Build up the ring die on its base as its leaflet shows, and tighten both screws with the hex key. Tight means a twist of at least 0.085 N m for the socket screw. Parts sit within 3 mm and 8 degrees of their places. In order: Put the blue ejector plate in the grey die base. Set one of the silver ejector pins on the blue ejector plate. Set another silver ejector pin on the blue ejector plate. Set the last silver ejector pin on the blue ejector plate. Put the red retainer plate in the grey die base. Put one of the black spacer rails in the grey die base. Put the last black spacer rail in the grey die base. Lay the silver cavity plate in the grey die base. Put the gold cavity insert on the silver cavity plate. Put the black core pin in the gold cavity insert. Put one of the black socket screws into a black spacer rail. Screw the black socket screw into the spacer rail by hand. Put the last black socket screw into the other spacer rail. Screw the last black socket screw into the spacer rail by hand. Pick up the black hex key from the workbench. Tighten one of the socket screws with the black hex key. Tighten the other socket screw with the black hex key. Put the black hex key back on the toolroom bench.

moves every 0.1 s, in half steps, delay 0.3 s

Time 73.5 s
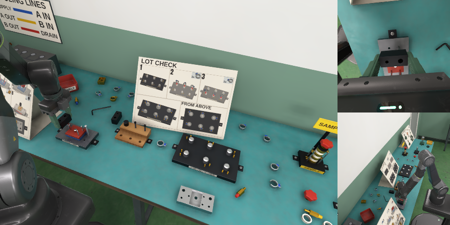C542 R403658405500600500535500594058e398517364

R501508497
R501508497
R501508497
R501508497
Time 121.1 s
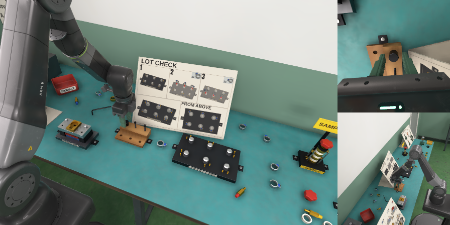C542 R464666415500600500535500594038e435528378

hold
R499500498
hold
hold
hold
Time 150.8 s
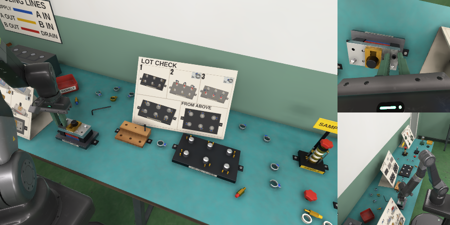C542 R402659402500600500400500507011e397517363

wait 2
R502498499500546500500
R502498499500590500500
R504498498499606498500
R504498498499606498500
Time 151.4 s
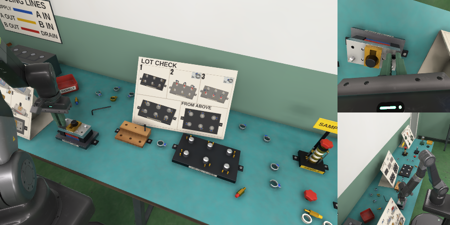C542 R402659402499600500400499503009e397517363

R504498498499606498500
R504498498499608498500
R504498498499608498500
R504498498501606497500
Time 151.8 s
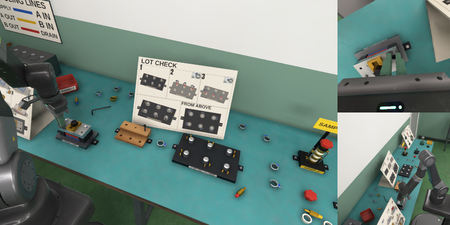C542 R402659402499600500428500570009e397517363

R504498498500606500500
R503498496500608500500
R503498496499608498500
R503498496499606498500
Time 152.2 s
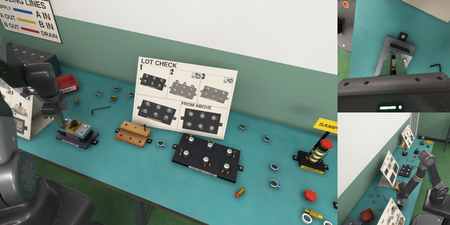C542 R402659402500600500501500600009e397517363

R503498496500606500500
R503498496500608500500
R503498496500608500500
R503498496498606501500
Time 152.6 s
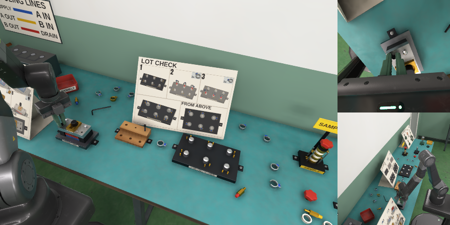C542 R402659402500600500573500568009e397517363

R503498496498606501500
R503498496499608498500
R503498496499608498500
R503500496500606500500
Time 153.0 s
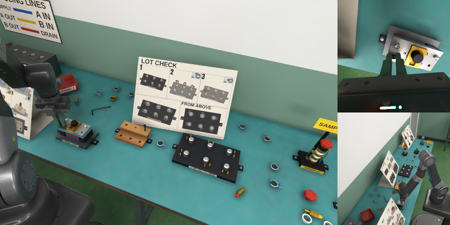C542 R402659402500600500600500504009e397517363

R503500496500606500500
R503500496500608500500
R501500497500608500500
R501500497500600500510
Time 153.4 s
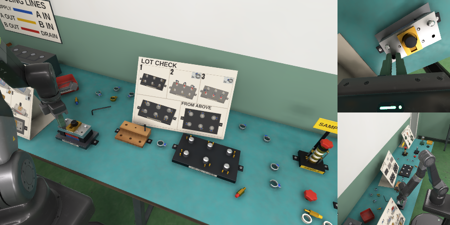C542 R402659402500600500564500423009e397517363

R501500497500566500509
R501500497500522500500
R501500497500464500500
R501498497500416500500
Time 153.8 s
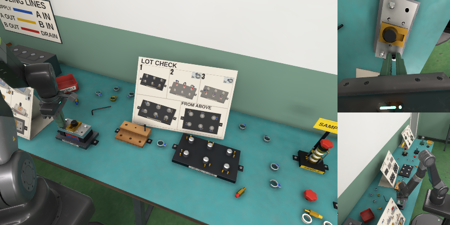C542 R402659402500600500499500400009e397517363

R502498499500396500500
R502498499500394500500
R502500499500394500500
R501500497500392500500
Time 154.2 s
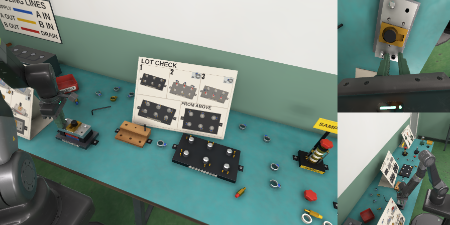C542 R402659402500600500510500400018e397517363

R501500497500392500500
R500498500500394500500
R500498500500394500500
R501498497500394500500
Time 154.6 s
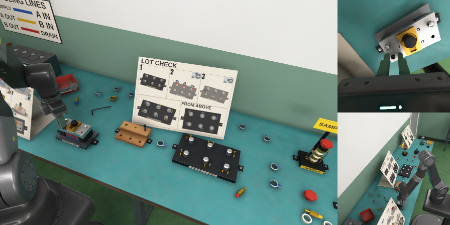C542 R402659402500600500579500439018e397517363

R501500497500394500500
R502500499500394500500
R502498499500394500500
R502498499500394500500
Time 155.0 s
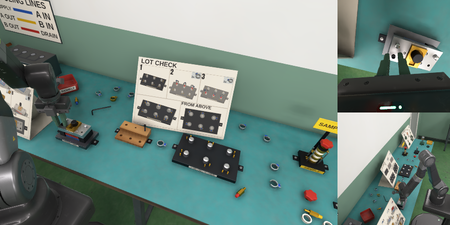C542 R402659402500600500599500515018e397517363

R501500497500392500500
R499500498500392500500
R500498500500394500500
R502498499500394500500
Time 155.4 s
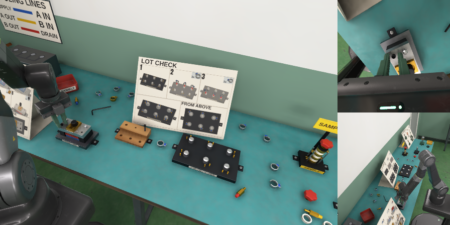C542 R402659402500600500558500581018e397517363

R502500499501394502500
R501500497501394502500
R501498497500394500500
R501498497500394500500
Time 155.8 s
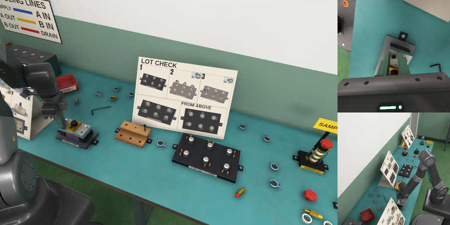C542 R402659402500600500481500598018e397517363

R500498500500394500500
R502500499500400500482
R502500499500434500500
R502500499501472502500
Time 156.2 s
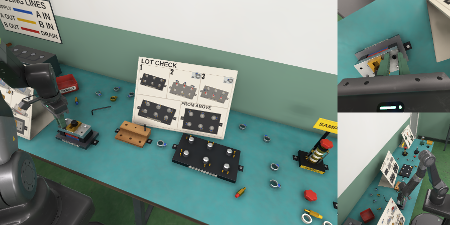C542 R402659402500600500416500554018e397517363

R501498497501492502500
hold
hold
hold
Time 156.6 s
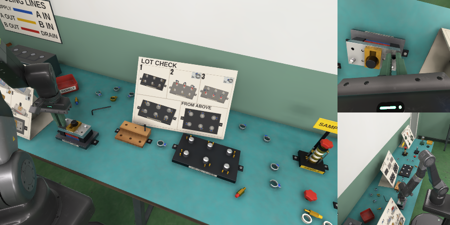C542 R402659402500600500400500506009e397517363

hold
R502498499500544500500
R504498498499590498500
R504498498499606498500
R504498498500608500500
R504498498500608500500
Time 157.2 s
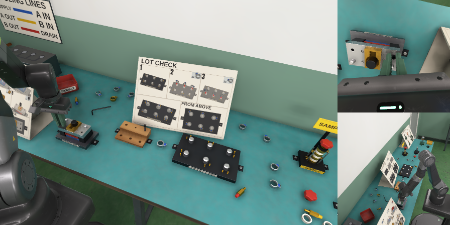C542 R402659402499600500402499518009e397517363

R504498498499608498500
R504498498499608498500
R504498498499608498500
R503498496499608498500
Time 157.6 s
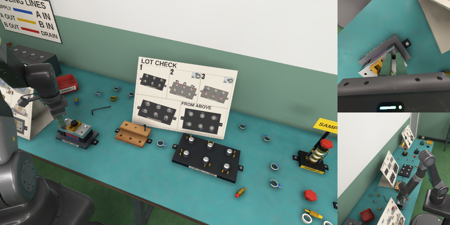C542 R402659402499600500445500583009e397517363

R503498496500608500500
R503498496500608500500
R503500496500608500500
R503500496497608499500
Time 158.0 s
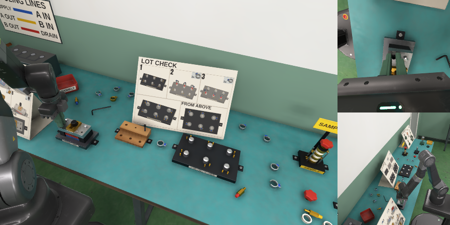C542 R402659402500600500523500597009e397517363

R503500496498606501500
R503500496500606500500
R503500496500608500500
R503500496498608501500
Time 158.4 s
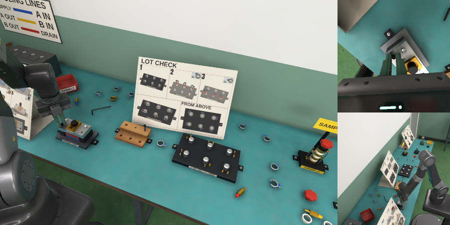C542 R402659402500600500586500551009e397517363

R503500496497608499500
R503500496499608498500
R503500496500606500500
R503500496500606500500
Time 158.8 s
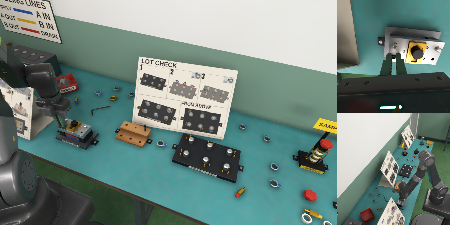C542 R402659402499600500596501473009e397517363

R503500496500608500500
R501500497500606500500
R501500497500600500510
R501500497500566500508
